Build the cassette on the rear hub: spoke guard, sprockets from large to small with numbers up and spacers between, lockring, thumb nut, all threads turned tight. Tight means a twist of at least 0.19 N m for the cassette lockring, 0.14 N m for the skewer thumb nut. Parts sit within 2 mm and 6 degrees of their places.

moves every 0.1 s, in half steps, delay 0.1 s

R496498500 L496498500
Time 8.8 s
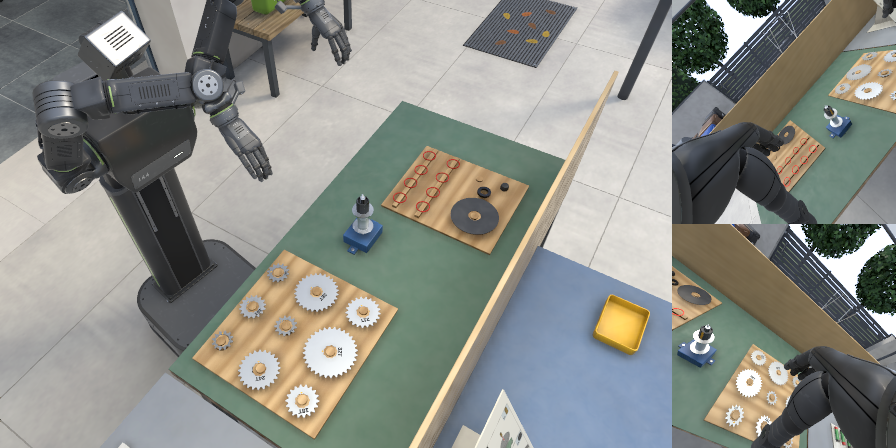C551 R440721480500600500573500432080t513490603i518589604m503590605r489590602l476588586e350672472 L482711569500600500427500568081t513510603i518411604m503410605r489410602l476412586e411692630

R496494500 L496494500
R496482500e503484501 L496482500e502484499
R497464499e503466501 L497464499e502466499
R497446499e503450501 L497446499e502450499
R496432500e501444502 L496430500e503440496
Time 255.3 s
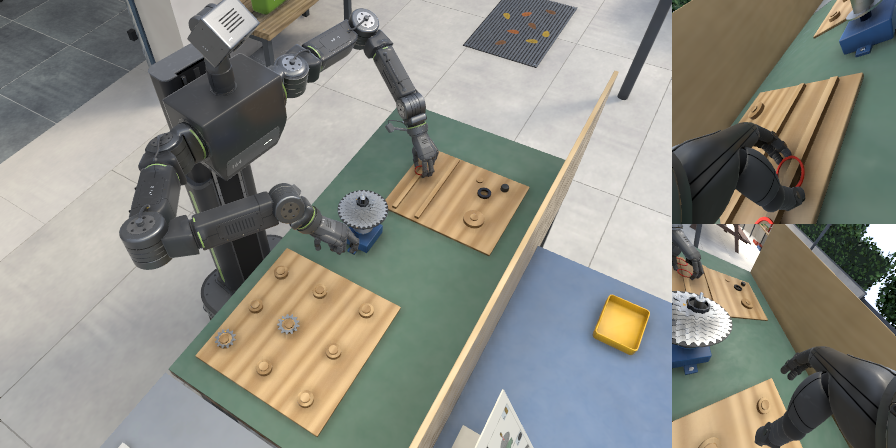C551 R486762447500600500600500497067t513499604i520579605m505579605r492533556l483533550e391720424 L551808555501600498455502589037t513486604i520437605m505437605r491466552l482467547e506734635

L497480499
L497468499
L497462499
L498466501
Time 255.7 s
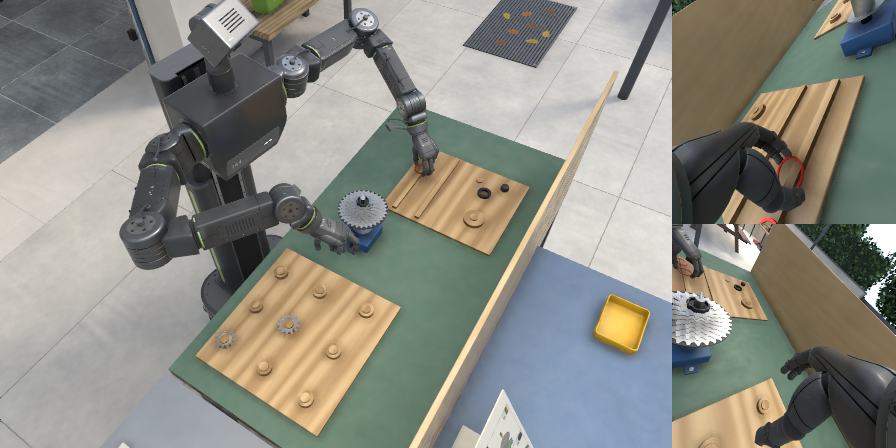C551 R486762447500600500600500497067t513499604i520579605m505579605r492533556l483533550e391720424 L551805555501600498455502589037t513486604i520437605m505437605r492466551l482467547e505734636

L498478501
hold
L497494499
hold
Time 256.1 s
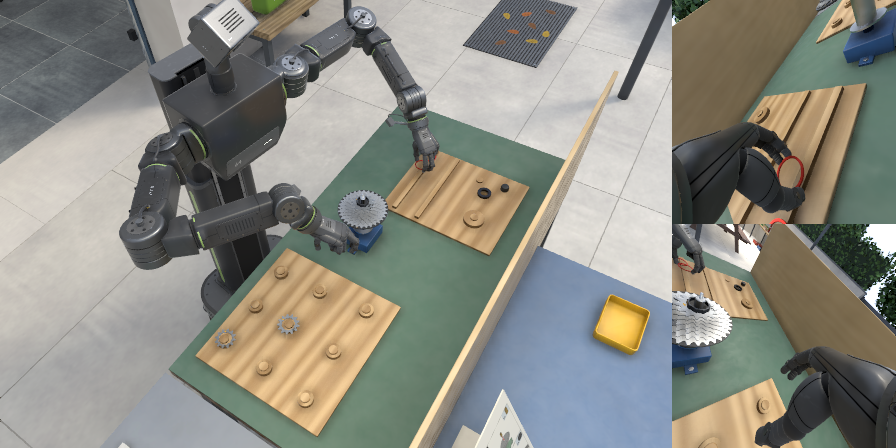C551 R486762447500600500600500497067t513499604i520579605m505579605r492533556l483533550e391720424 L551802555501600498455502589037t513486604i520437605m505437605r492466551l482467547e504733636

hold
hold
L488490490500506500500
L479478477500512500500
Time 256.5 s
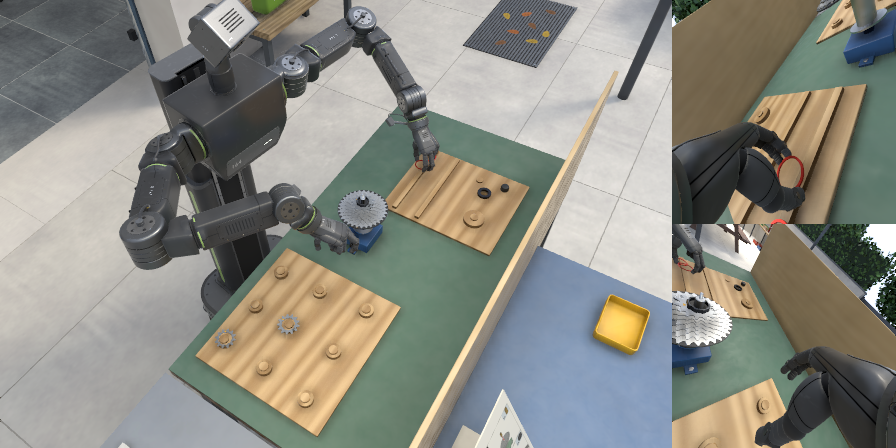C551 R486762447500600500600500497067t513499604i520579605m505579605r492533556l483533550e391720424 L550802555501600498455502589037t513486604i520437605m505437605r492465551l482467547e504733636

L463460456500522500500
L449446439500532500500
L438432422500540500500
L428422412502546499500
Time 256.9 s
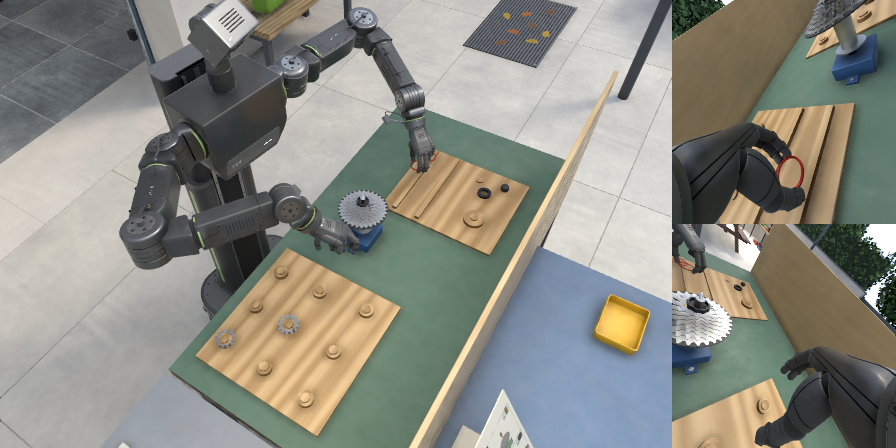C551 R486762447500600500600500497067t513499604i520579605m505579605r492533556l483533550e391720424 L543793544501600498472502596037t513486604i520437605m505437605r492466551l482467547e506733635

L422418405502548499500
L421416404502550499500
L421414404500550500500
L419414403500552500500
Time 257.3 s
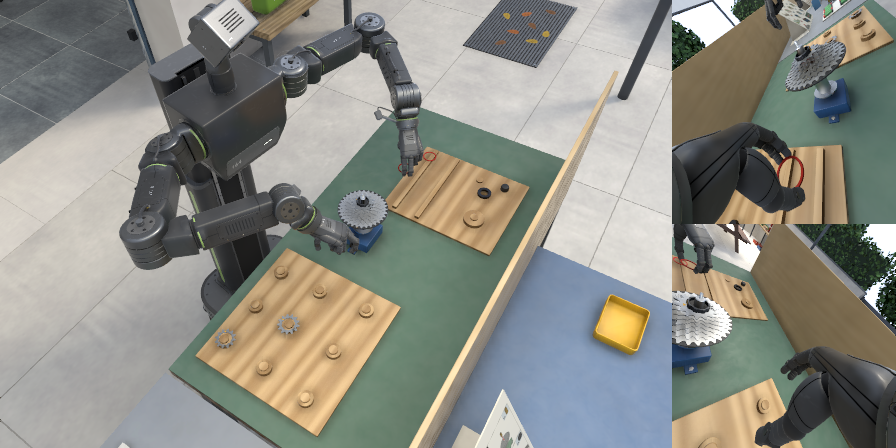C551 R486762447500600500600500497067t513499604i520579605m505579605r492533556l483533550e391720424 L532781531502600499495501600037t513486604i520437605m505437605r492466551l482467547e514734627

Re500500500 L419414403500552500500e563488410
L419414403500552500500
L421418404502550499500
L421426404502548499500
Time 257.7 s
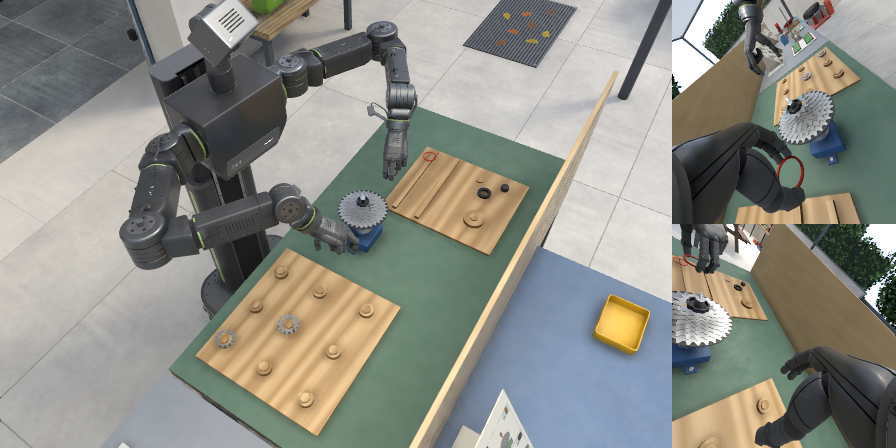C551 R486762447500600500600500497067t513499604i520579605m505579605r492533556l483533550e391720424 L519767514502600499527500596037t513486604i520437605m505437605r492465551l482467547e523732612

L423448407500536500500
L425470411500524500500
L433494420
L440512430e517494416
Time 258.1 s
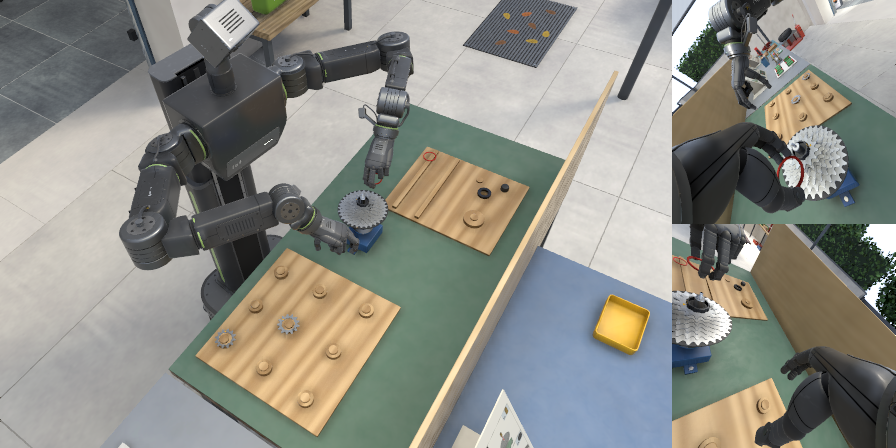C551 R486762447500600500600500497067t513499604i520579605m505579605r492533556l483533550e391720424 L509762501502600500539500592037t513486604i520437605m505437605r492465551l482467547e529730594

L456526451
L472536469t501495500i499502500l500499499
L486542487
L494540497
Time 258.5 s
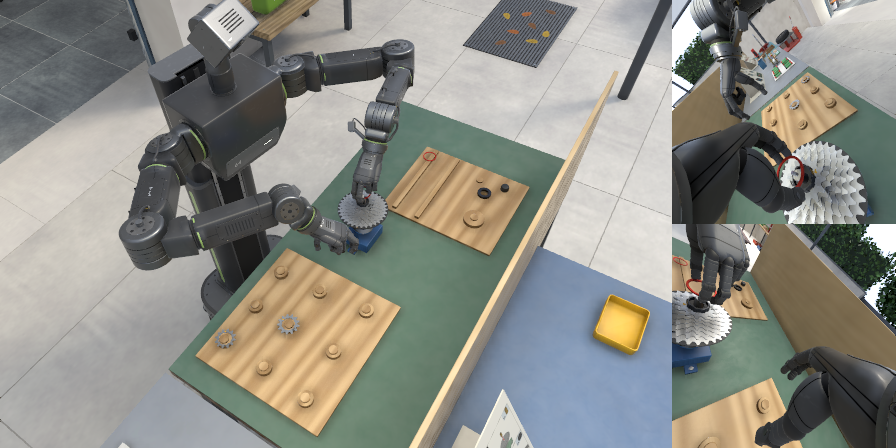C551 R486762447500600500600500497067t513499604i520579605m505579605r492533556l483533550e391720424 L503767494502600500539500592037t513486605i520437605m505437605r492465551l482466546e531731587

L496530502
hold
hold
hold
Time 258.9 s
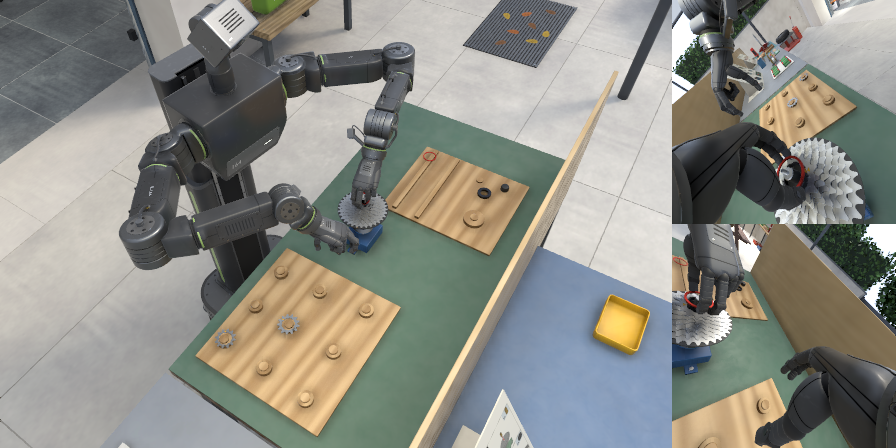C551 R486762447500600500600500497067t513499604i520579605m505579605r492533556l483533550e391720424 L503771494501600499539500592037t514486605i520437605m505437605r492465551l482466546e531732587

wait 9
L499502503497500499500
L499506503
L499508503t499495499
hold
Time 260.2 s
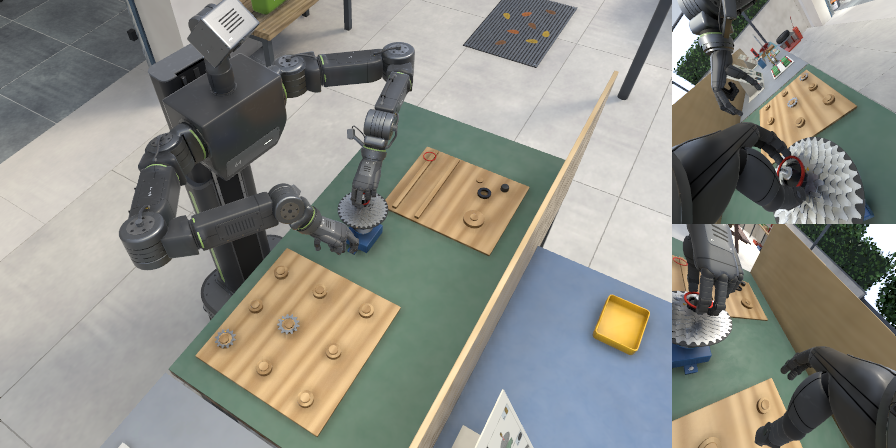C551 R486762447500600500600500497067t513499604i520579605m505579605r492533556l483533550e391720424 L503771494502600498539501592037t514486605i520437605m505437605r492465551l482466546e531733588

L498504501
L498502501
hold
hold
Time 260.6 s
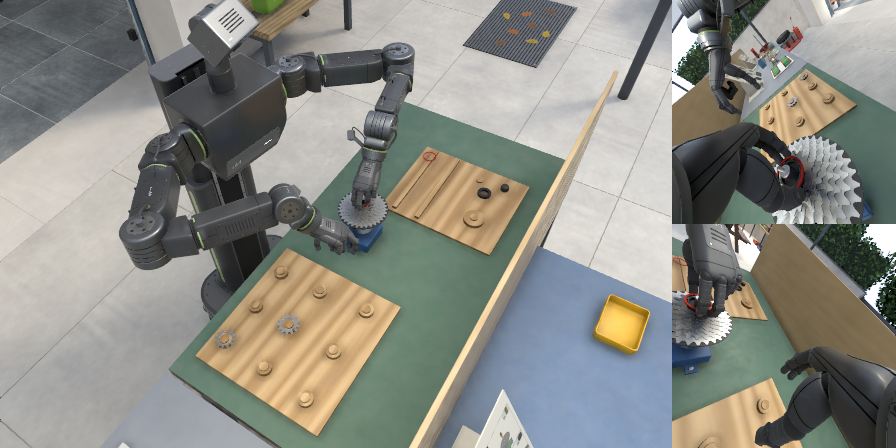C551 R486762447500600500600500497067t513499604i520579605m505579605r492533556l483533550e391720424 L503772494502600498539501592037t513486604i520437605m505437606r492465551l482466546e531733588

hold
Lt500498500i500501500m500502500
Lt501500500i500501500m500501500
Lt500501500i500499500m500499500
Lt500501500i500498500m500498500
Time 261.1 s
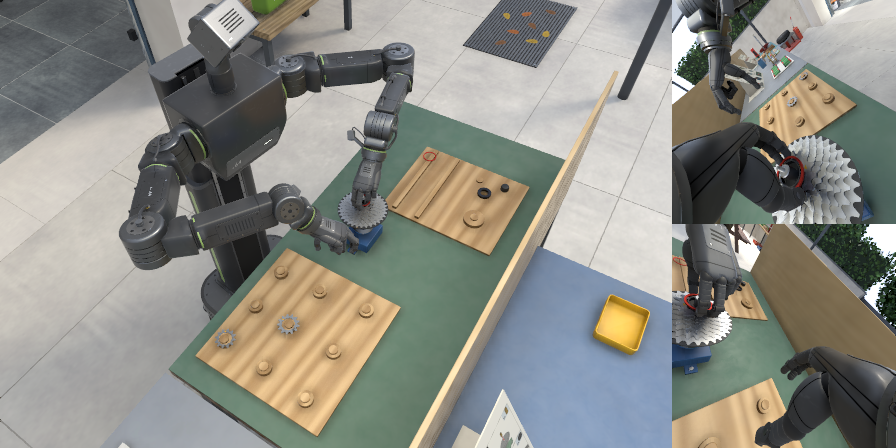C551 R486762447500600500600500497067t513499604i520579605m505579605r492533556l483533550e391720424 L503772494502600498539501592038t513487604i520436605m505436606r492465551l482466546e531733588

Lt500502500i500497500m500497500
Lt500503500i500497500m500497500
Lt500504500i500495500m500495500r500500502l500500501
hold
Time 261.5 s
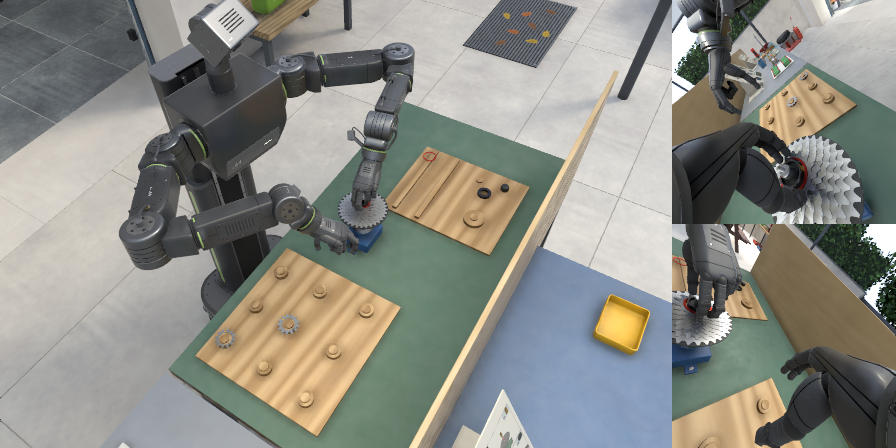C551 R486762447500600500600500497067t513499604i520579605m505579605r492533556l483533550e391720424 L503772494502600498539501592045t513490604i520432605m505432606r492465551l482466546e531733588

Ll500500501
Lr500500502l500500501
Ll500500501
Lr500500502l500500501
L498496501
L498490501
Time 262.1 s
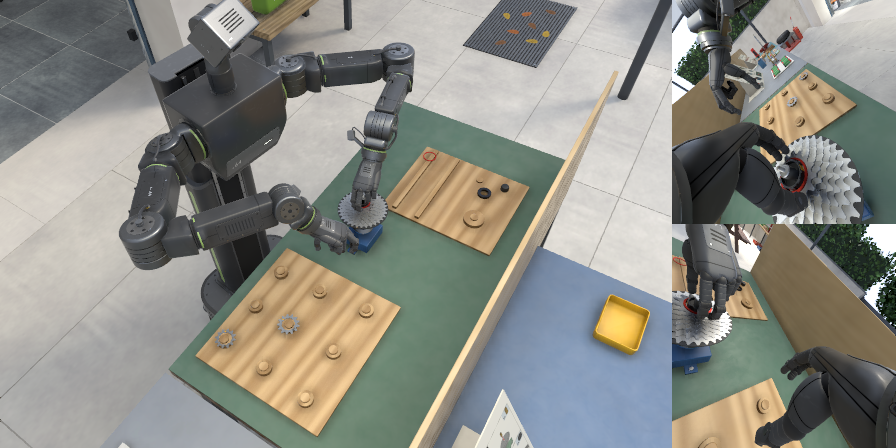C551 R486762447500600500600500497067t513499604i520579605m505579605r492533556l483533550e391720424 L503772494502600498539501592049t513492604i520430605m505430606r492466554l481466548e531733588

L498482501r500501501l501500501
L498478501l501501502
L498482501l500500501
L499488503l500501501
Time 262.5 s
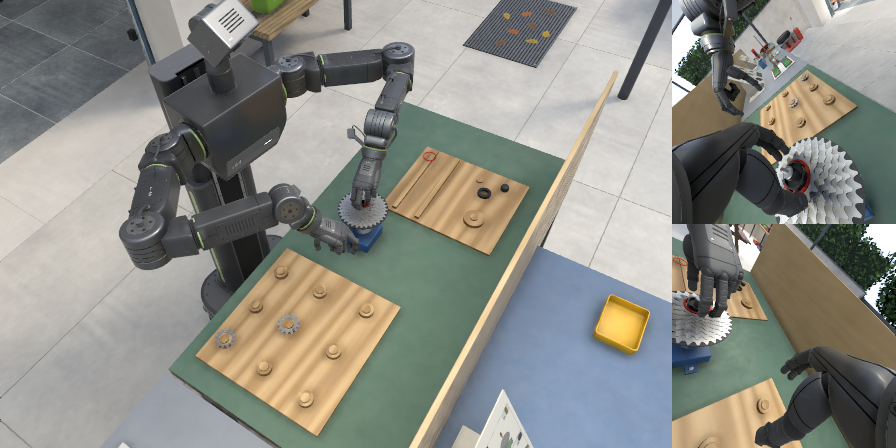C551 R486762447500600500600500497067t513499604i520579605m505579605r492533556l483533550e391720424 L503770494502600498539501592049t513492604i520430605m505430606r492466556l482466550e531732588

hold
hold
L498498501
hold
hold
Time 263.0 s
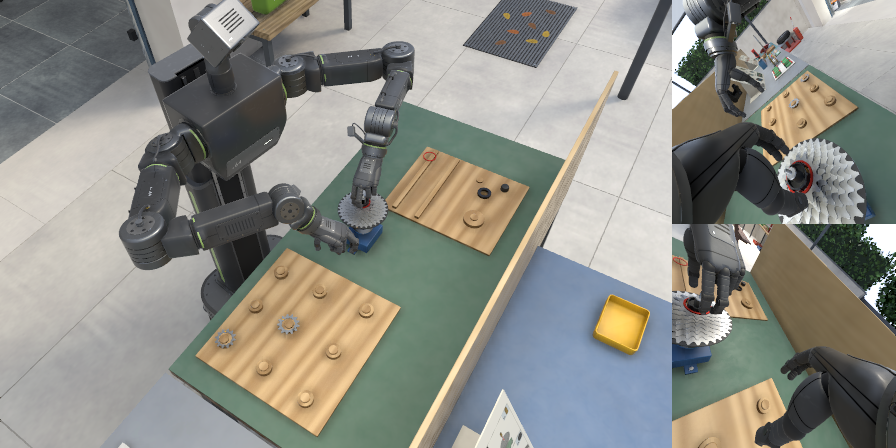C551 R486762447500600500600500497067t513499604i520579605m505579605r492533556l483533550e391720424 L504769494502600498539501592049t513492604i520430605m505430606r492467556l482467550e531732588

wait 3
R488510495500502500500t500503500i500499500m500499500 L498484501
R480522488500504500500t500506500i500498500m500497500r500500498l500500499 L499470503
R464542474500506500500t500503500i500499500m500499500r500501500l500500501 L509454513500496500500
R449558464500508500500t499499500i500499500l500500501 L524450528500490500500
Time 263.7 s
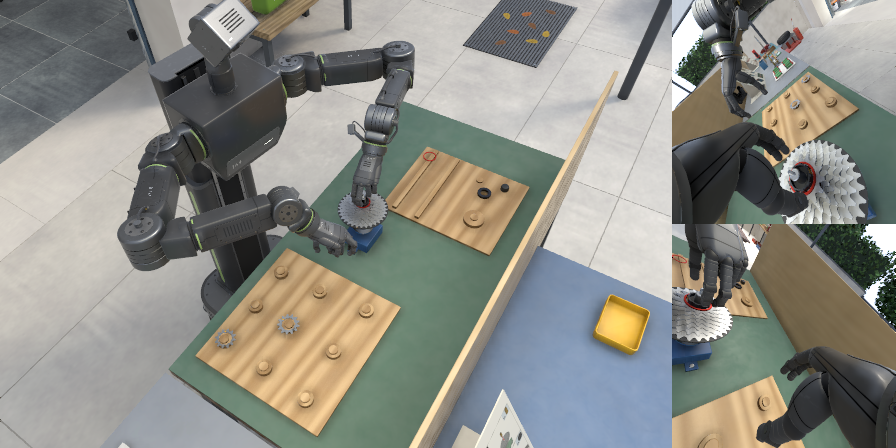C551 R484765445500600500600500495062t513503604i520578605m505577605r492534555l482533549e388721424 L504765495502600498539501592049t513492604i520430605m505430606r492467556l482467550e531731588

R435574455499510498500r500500501 L550462551500484500500
R427586448499512498500 L573478572500476500500e480492581
R421594445499514498500 L590492588501472502500
R419596441500514500500 L597498596501470502500
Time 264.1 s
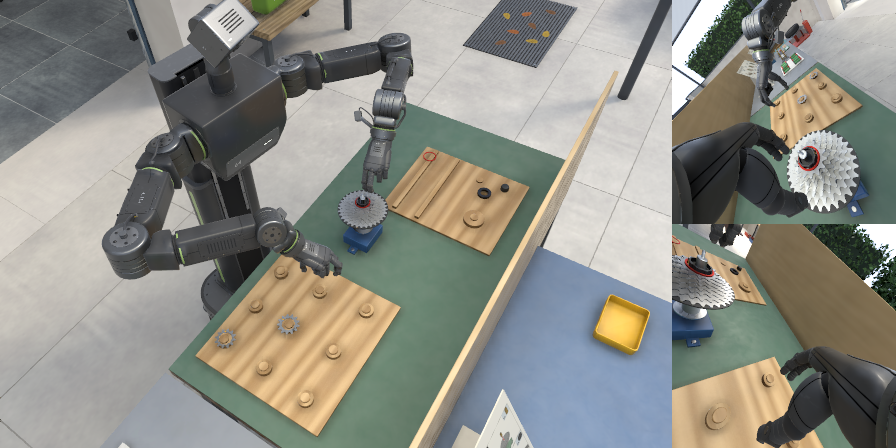C551 R473777437501600500599499489064t512501604i520578605m505578605r492534556l482533550e376728423 L514761504502600498529501596050t513492604i520430605m505430606r492467556l482467550e528729600

R416598441500514500500 L600502598501468502500
R418596440500514500500 L599502597503468501500
R422592444499512498500 L594502591503470501500
R430582449499512498500e445520516 L585502582503472501500
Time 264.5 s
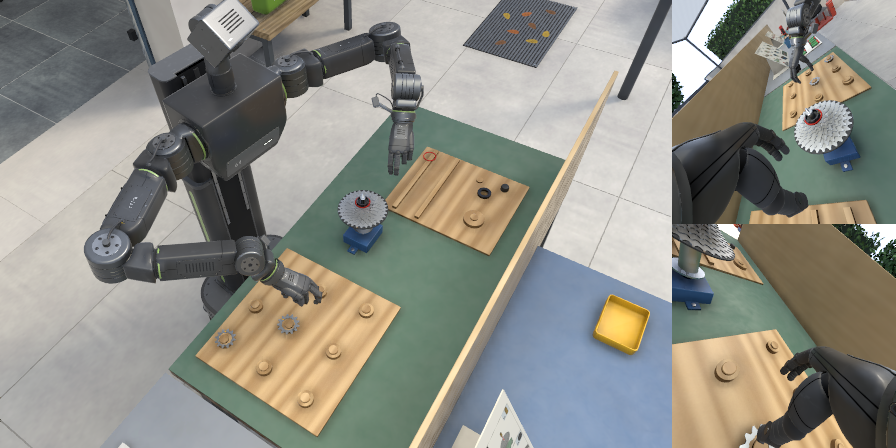C551 R459794427502600500598498481064t512501604i520578605m505578605r492534556l482533550e363735425 L531761521500600499510501599050t513492604i520430605m505430606r492467556l482467550e522731614

R443566460499510498500 L568502568503478501500
R456548469 L550502551502484499500
R472530481500504500500 L530500531
hold
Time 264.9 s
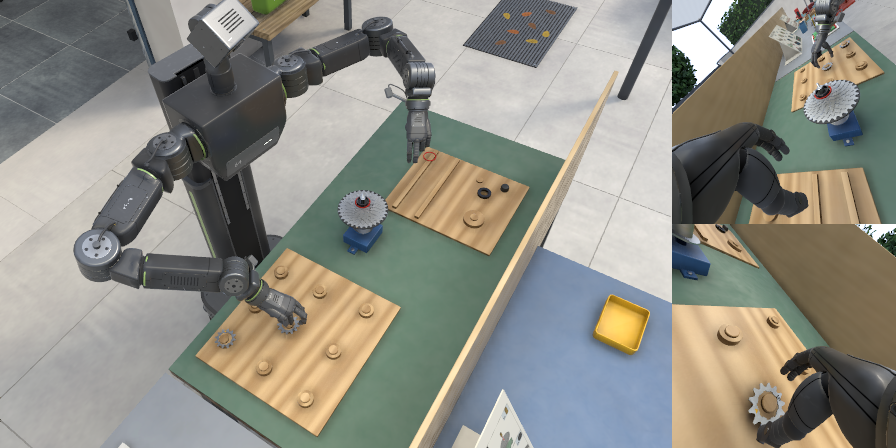C551 R453802422503600500597497478064t512501604i520578605m505578605r492534556l482533550e357736427 L539762528500600499502501600050t513492604i520430605m505430606r492467556l482467550e518731621

L504498507500498500500
hold
hold
hold
hold
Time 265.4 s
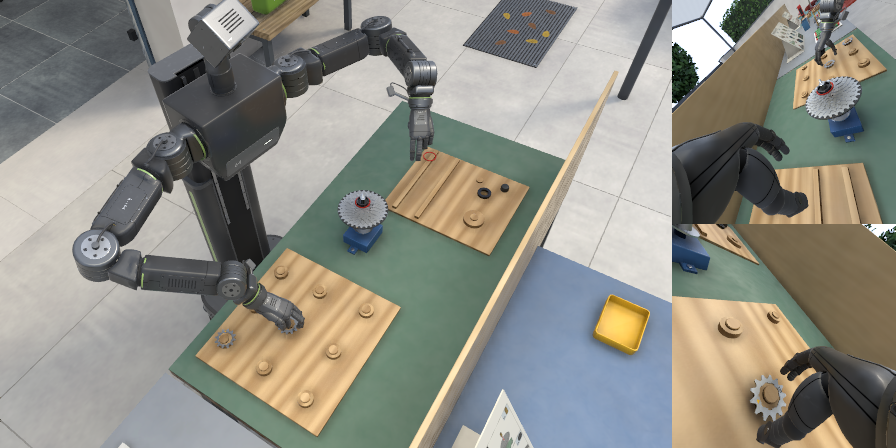C551 R452803422502600500597498477064t512501604i520578605m505578605r492534556l482533550e357737427 L540762529500600499501501600050t513492604i520430605m505430606r492467556l482467550e518731621

hold
R501498502
hold
hold
R499498503
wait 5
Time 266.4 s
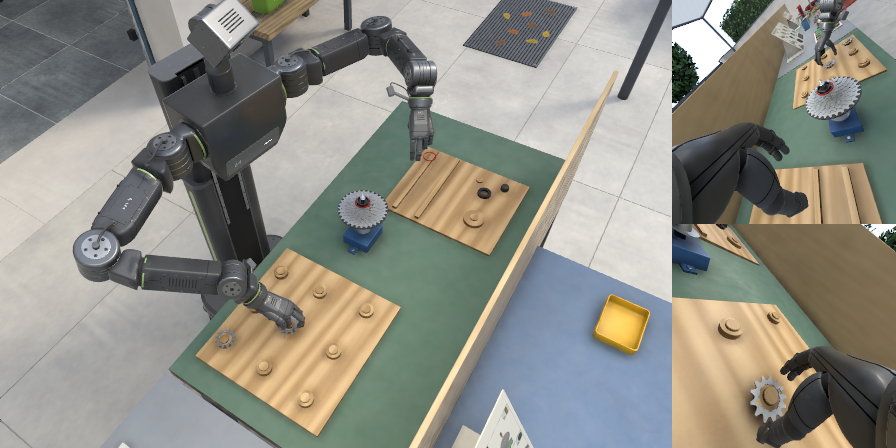C551 R453802422502600500597498477064t512501604i520578605m505578605r492534556l482533550e357737427 L540762529500600499501501600050t513492604i520430605m505430606r492467556l482467550e518731621

hold
R504508503500502500500
R508518502
R508528502
R505530502
R501524502
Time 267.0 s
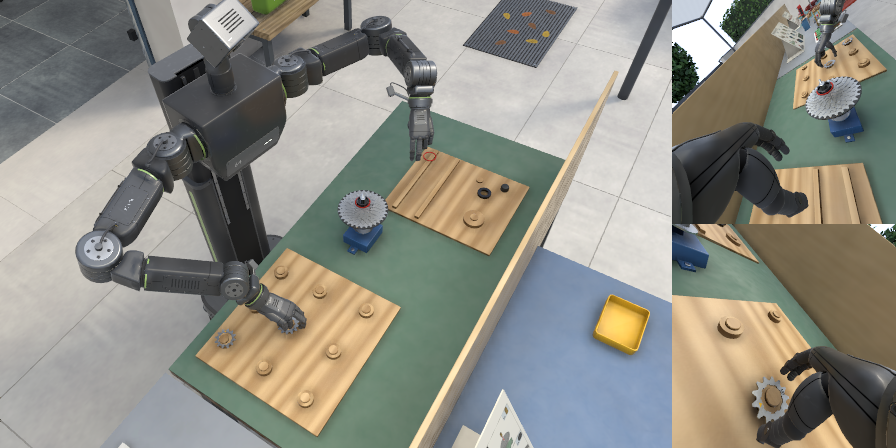C551 R454805422502600500597498477064t512501604i520578605m505578605r492534556l482533550e359738427 L540762529500600499501501600050t513492604i520430605m505430606r492467556l482467550e518731621

hold
hold
hold
hold
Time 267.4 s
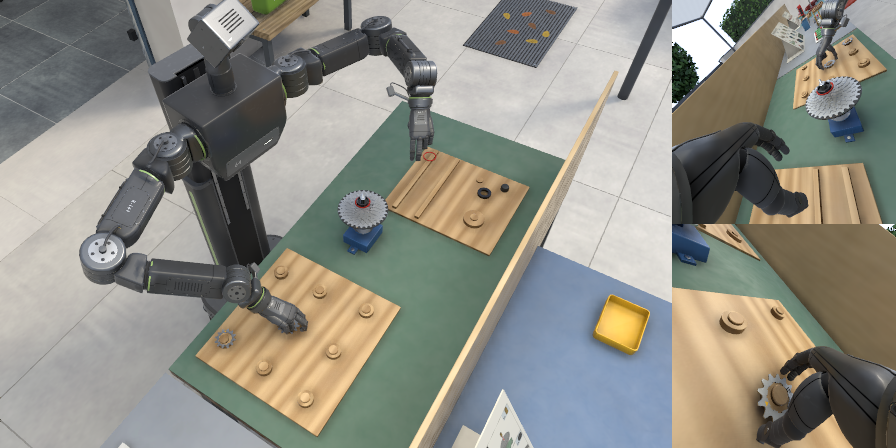C551 R454808422502600500597498477064t512501604i520578605m505578605r492534556l482533550e360739427 L540762529500600499501501600050t513492604i520430605m505430606r492467556l482467550e518731621

Rt500503500i500497500m500497500
Rt500505500i500495500m500495500
Rt500505500i500495500m500495500
Rt500501500i500499500m500499500
Rt500505500i500498500m500498500r500500498l500500499
Rm500498500l500500498
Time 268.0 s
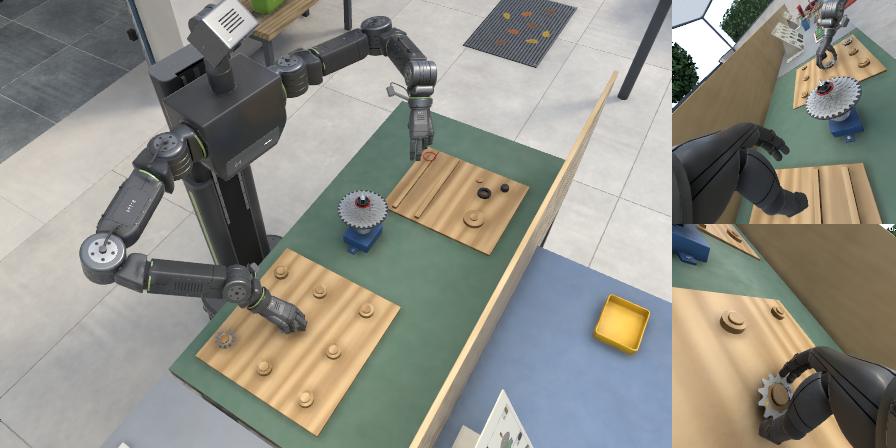C551 R454808422502600500597498477053t512507604i520573605m505573605r492534554l482533549e360739427 L540762529500600499501501600050t513492604i520430605m505430606r492467556l482467550e518731621

Rt500505500i500497500r500500497
Ri500497500m500497500l500500498
Rr500500498l500500498
Rt501505500i500497500
R498496501r499501499l500501499
R498486501
R498474501
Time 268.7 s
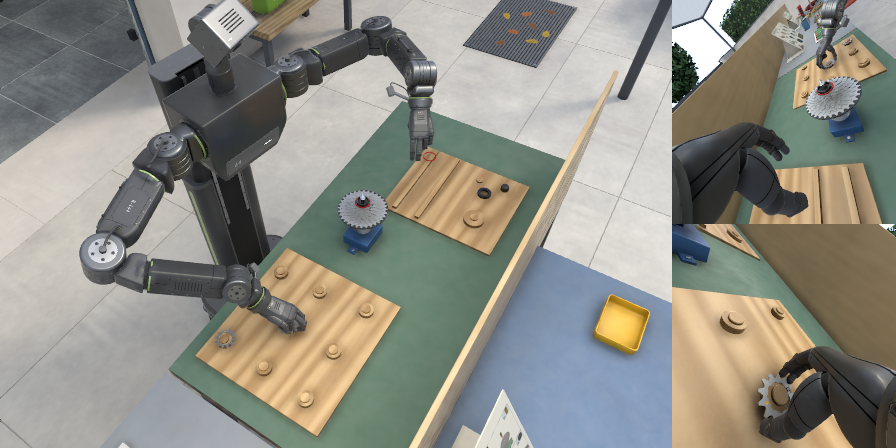C551 R454808422502600500597498477053t513507604i520572605m505572605r492534552l482534547e360738427 L540762529500600499501501600050t513492604i520430605m505430606r492467556l482467550e518731621

R498466501
R498464501
R500472500
hold
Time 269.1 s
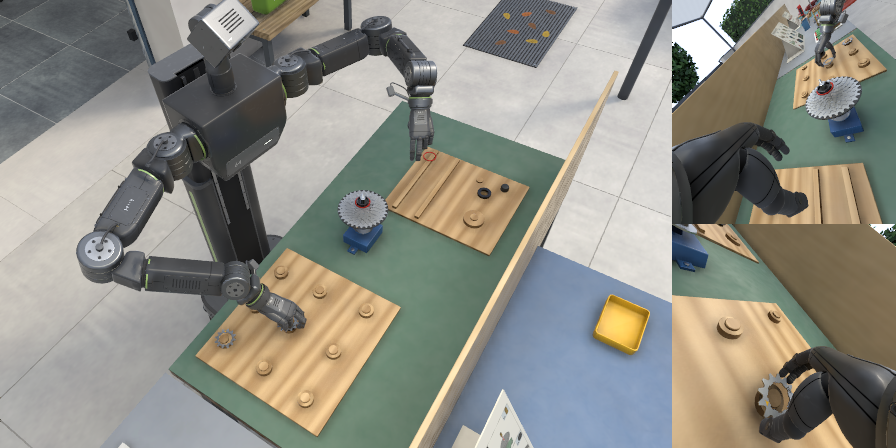C551 R454802422502600500597498477053t513507604i520572605m505572605r491534551l482534547e358737427 L540761529500600499501501600050t513492604i520430605m505430606r492467556l482467550e518731621

hold
hold
hold
R505490513
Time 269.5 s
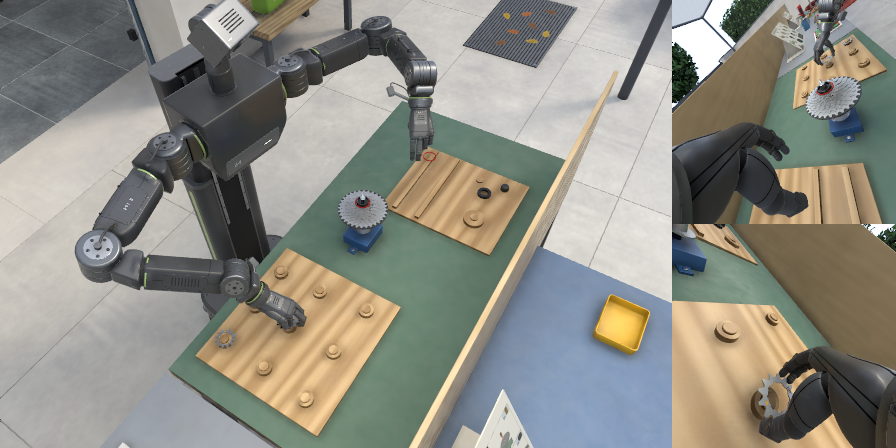C551 R454802422502600500597498477053t513507604i520572605m505572605r491534551l482534547e358737427 L540762529500600499501501600050t513492604i520430605m505430606r492467556l482467550e518731621

R514480526500498500500
R530466548498494501500
R544452565498492501500
R556440583500490500500e557480483
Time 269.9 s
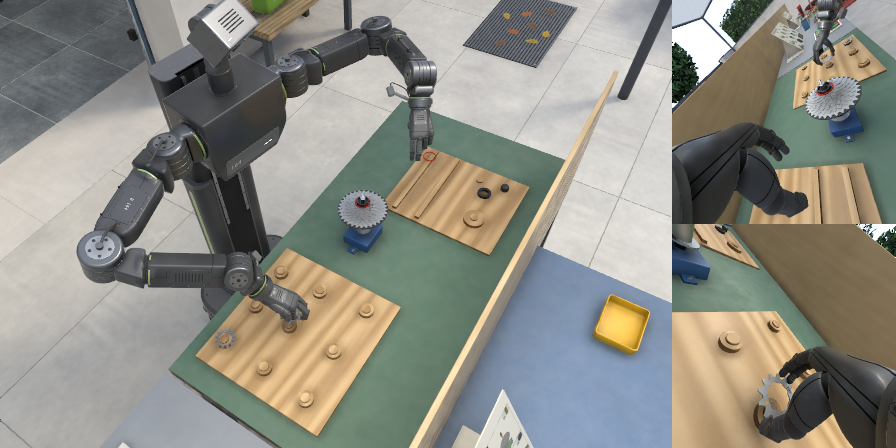C551 R458797428502600499598498479053t513507604i520572605m505572605r491534551l482534547e362736426 L540761529500600499501501600050t513492604i520430605m505430606r492467556l482467550e518731621

R564432595500488500500
R568426602500488500500
R570424605500488500500
R568424606500488500500
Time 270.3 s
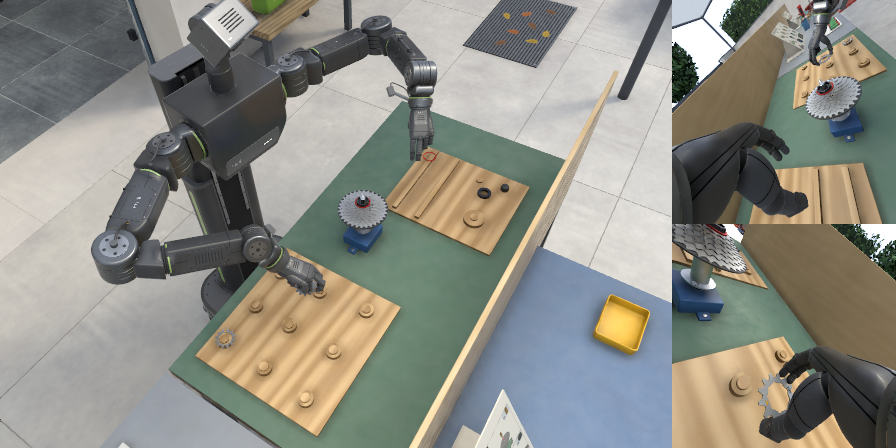C551 R469786443502600499599498485053t513507604i520572605m505572605r491534551l482534547e374732423 L540762529500600499501501600050t513492604i520430605m505430606r492467556l482467550e518731621

R569424608499488498500t499505500r500500499
R570424605499488498500e608456503
R570422605500486500500
R570424605500486500500
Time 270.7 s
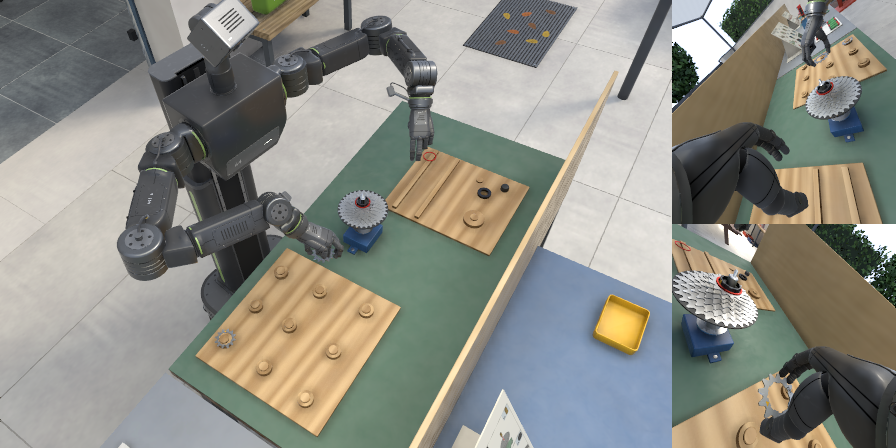C551 R480775459502600499600498491052t512507604i520572605m505572605r491534551l482534546e391726423 L540762529500600499501501600050t513492604i520430605m505430606r492467556l482467550e518731621

R568424606500488500500
R568432606500488500500
R567444605500490500500
R565464601
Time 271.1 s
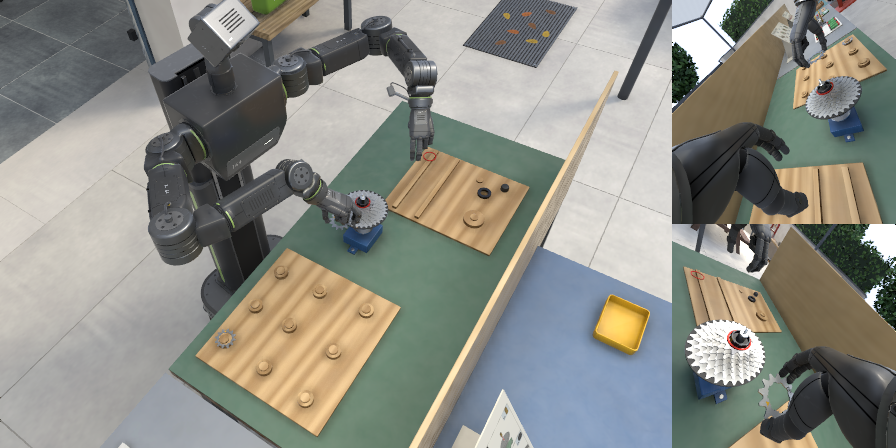C551 R493763478501600499600499498052t512507604i520572605m505572605r491534551l482534546e409719428 L540762529500600499501501600050t513492604i520430605m505430606r492467556l482467550e518731621

R561484597
R555502586501498497500
R546514573
R532526551t501505500i499497500
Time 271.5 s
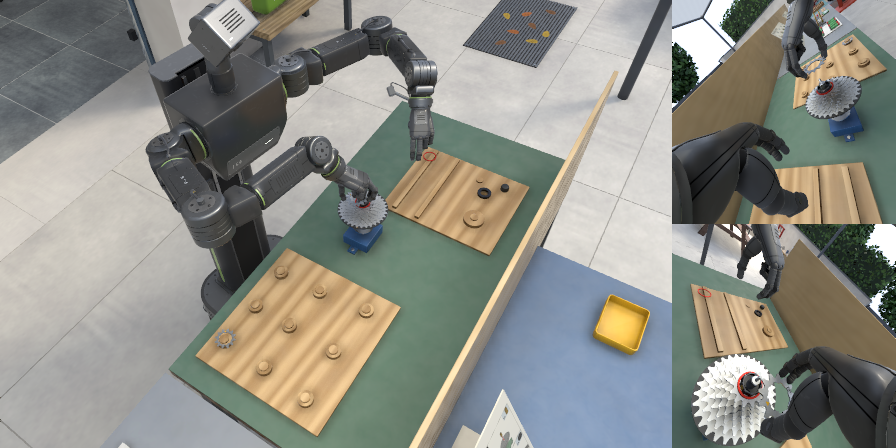C551 R502763490501600499600499500052t512507604i520572605m505572605r491534551l482534546e424717436 L540762529500600499501501600050t513492604i520430605m505430606r492467556l482467550e518731621

R517536532
R508540514
R501540506
R498528501
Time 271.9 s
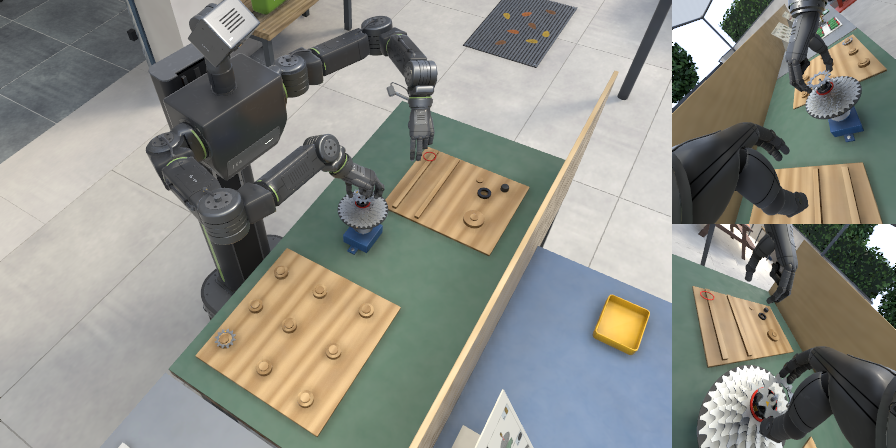C551 R504768494502600499600498500053t512507604i520572605m505572605r491534551l482534546e428720438 L540762529500600499501501600050t513492604i520430605m505430606r492467556l482467550e518731621

R496516500
hold
hold
hold
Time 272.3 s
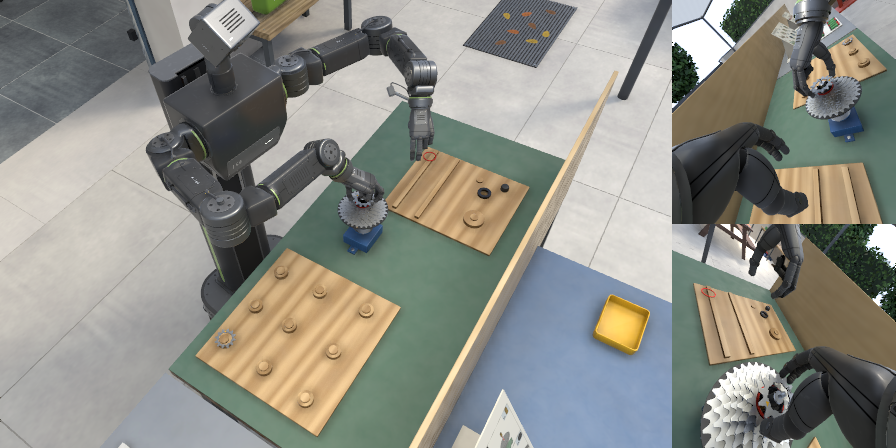C551 R504771494502600499600498500053t512507604i520572605m505572605r491534551l482534546e429721438 L540762529500600499501501600050t513492604i520430605m505430606r492467556l482467550e518731621

hold
hold
hold
R496500497
hold
hold
hold
R496498500
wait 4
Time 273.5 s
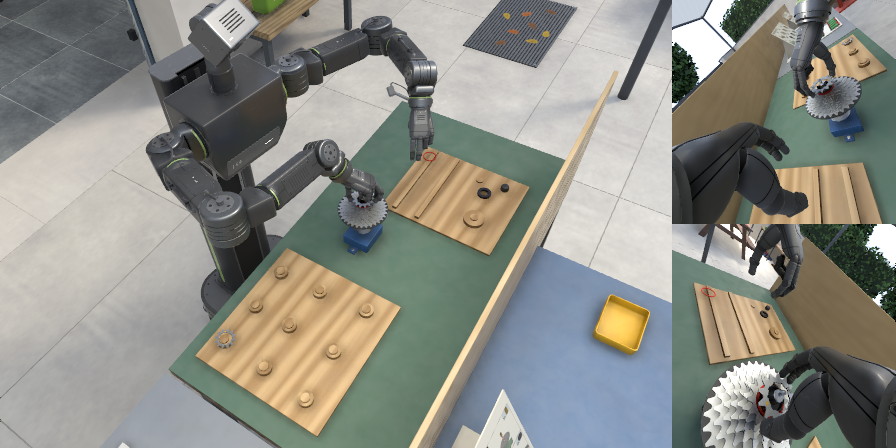C551 R504771494502600499600498500053t512507604i520572605m505572605r491534551l482534546e428721438 L540762529500600499501501600050t513492604i520430605m505430606r492467556l482467550e518731621

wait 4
R496502502498500501500
R496504505
R496504505
R496504502
R496504500
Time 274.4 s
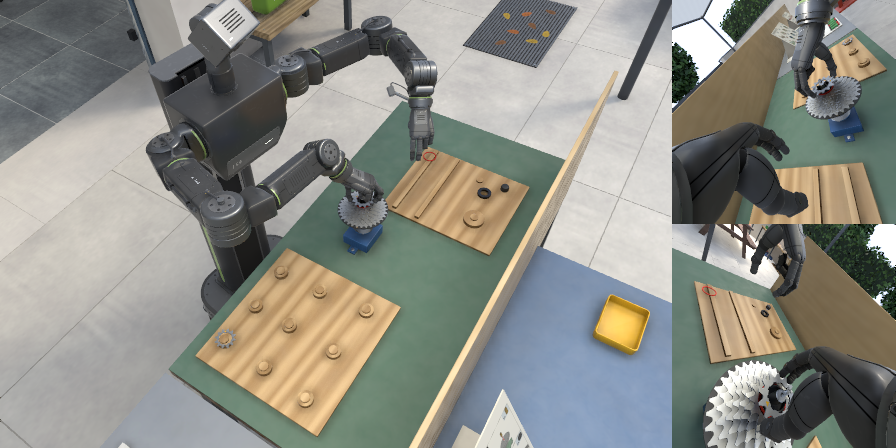C551 R504772495502600498600498500053t512507604i520572605m505572605r491534551l482534546e429722438 L540762529500600499501501600050t513492604i520430605m505430606r492467556l482467550e518731621

R496504500
R496504500
hold
hold
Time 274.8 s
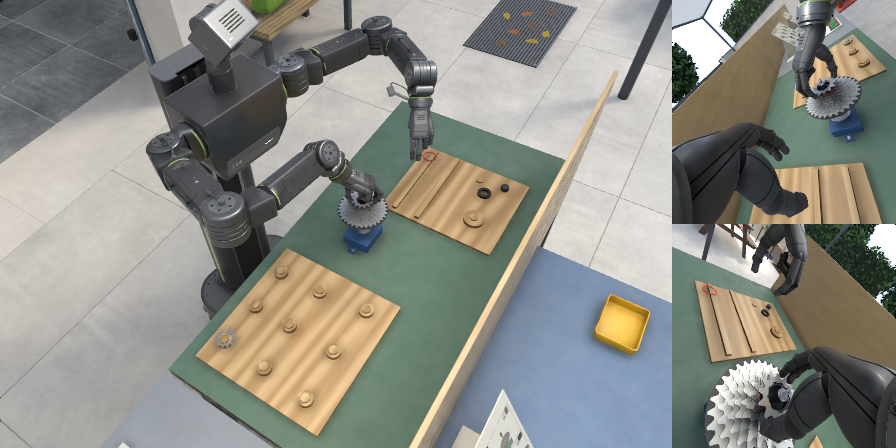C551 R504772494502600498600498500053t512507604i520572605m505572605r491534551l482534546e429722438 L540762529500600499501501600050t513492604i520430605m505430606r492467556l482467550e518731621

R497500499
hold
R499500498
R498500501
hold
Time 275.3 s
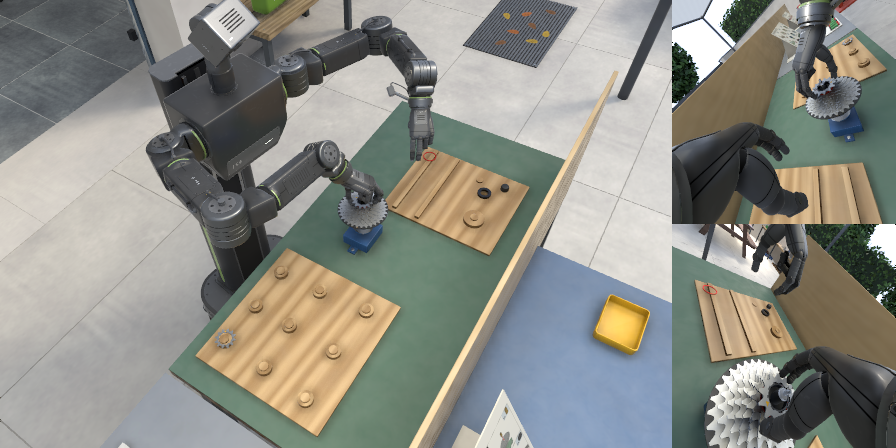C551 R504773494502600498600498500052t513507604i520572605m505572605r491534551l482534546e429722438 L540762529500600499501501600050t513492604i520430605m505430606r492467556l482467550e518731621

R496502502
R494502501
R496502500
hold
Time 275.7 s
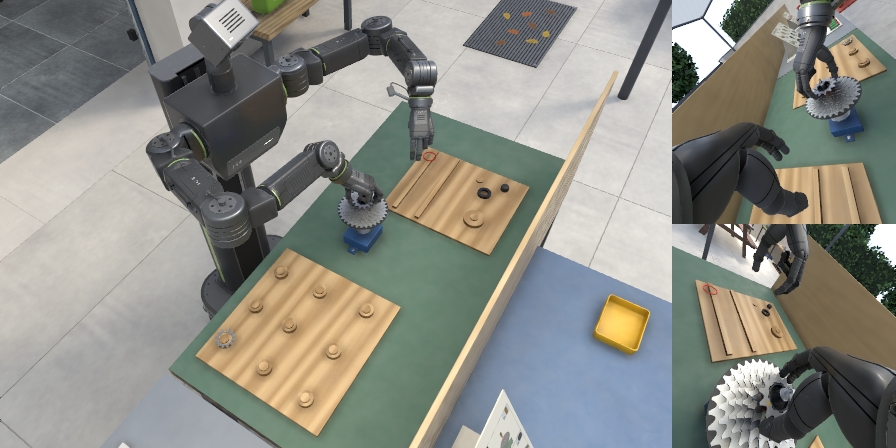C551 R504773495502600498600498500052t513507604i520572605m505572605r491534551l482534546e429722438 L540762529500600499501501600050t513492604i520430605m505430606r492467556l482467550e518731621

R497500499
R497500499
hold
hold
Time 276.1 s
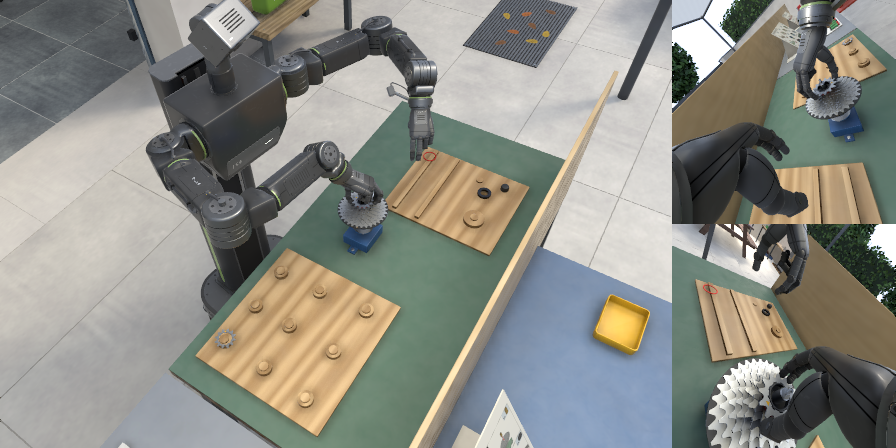C551 R504773495502600498600498500052t513507604i520572605m505572605r491534551l482534546e429723438 L540762529500600499501501600050t513492604i520430605m505430606r492467556l482467550e518731621

Rt500502500i500499500m500499500 L503510510500496500500
Rt500501500i500499500m500499500 L508522523500490500500
Rt500499500i500501500m500501500 L516542543500480500500
R498496501t500498500i500502500m500502500 L524558562499472498500
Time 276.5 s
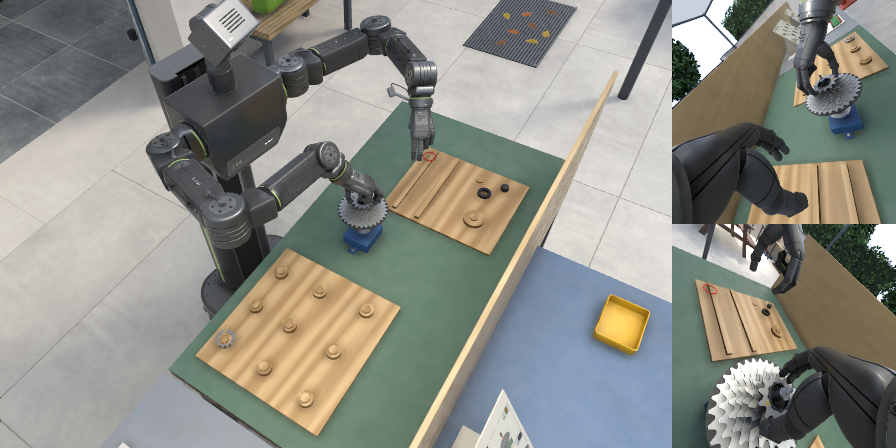C551 R504773494502600498600498500055t512505604i520573605m505573605r491534551l482534546e429723438 L542766533500600499494501600050t513492604i520430605m505430606r492467556l482467550e516732624

R496486500t500498500i500503500m500503500 L533576578499464498500
R496470500t500497500i500503500m500503500 L538586588499460498500
R496450500t500496500i500504500m500503500r500500502l500500501e495466503 L539592595499458498500
R495434496t500497500r500499502l500499502 L541596598499456498500
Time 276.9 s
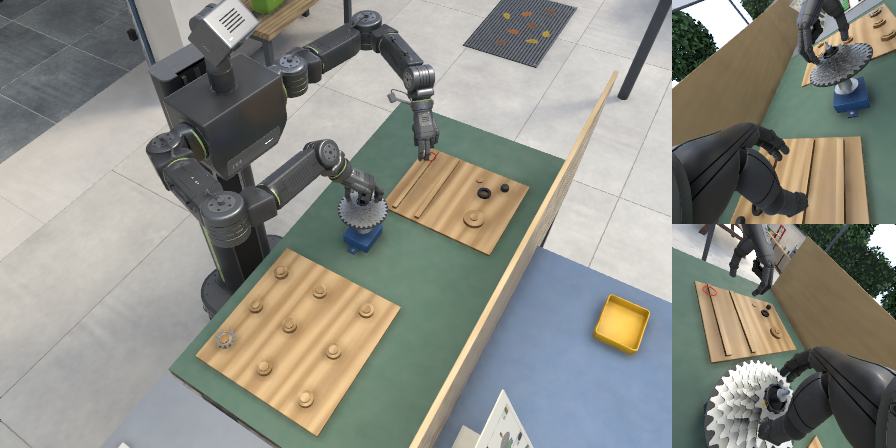C551 R503770495502600498600498500061t512503604i520576605m505576605r491534551l482534547e428720438 L547778545501600498476502597050t513492604i520430605m505430606r492467556l482467550e507733633

R488436473i500501500r500500503l501499502 L542596600499456498500
R477452444m500501500r500500502l501499502 L542596600499456498500e460500535
R465472414r500500502 L538590593500458500500e467500527
R459486393501502502500l500500501 L534582584500462500500e476502519
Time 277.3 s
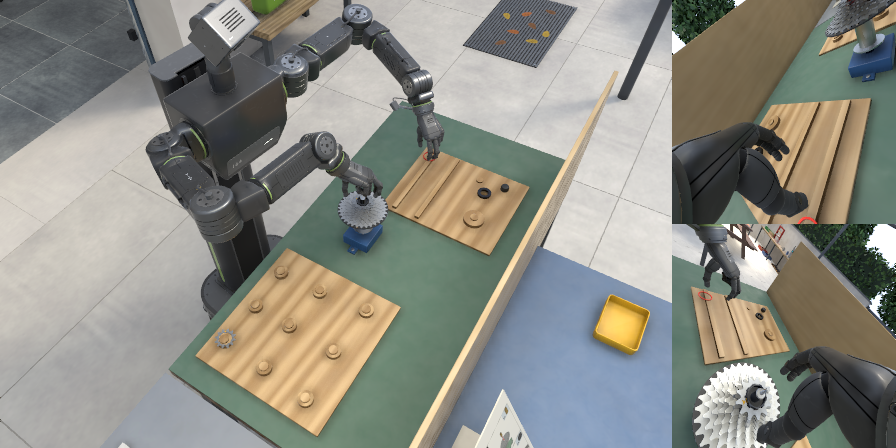C551 R501762488502600498600498500064t512501604i520577605m505577605r492534554l482533549e422716435 L555793560501600498453503588050t513492604i520430605m505430606r492467556l482467550e500732639

R455496381r500500501l500500501 L527564567499470498500
R452500376501502502500 L521548552499476498500
R452502376501502502500 L511530533
R450502377501502502500 L505514518
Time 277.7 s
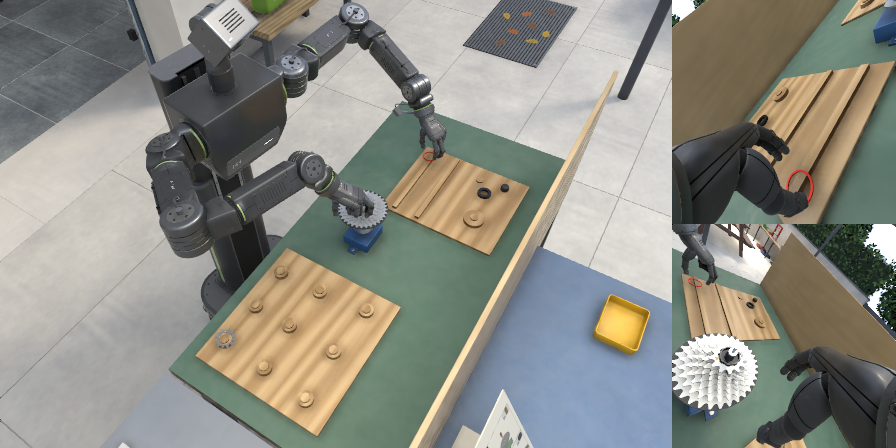C551 R494761469501600499600499499064t512501604i520577605m505577605r492534555l482533550e407719428 L559802569501600497441503581050t513492604i520430605m505430606r492467556l482467550e498732641

R455502386501502502500
R459502397501502502500
R467500418
R474500439
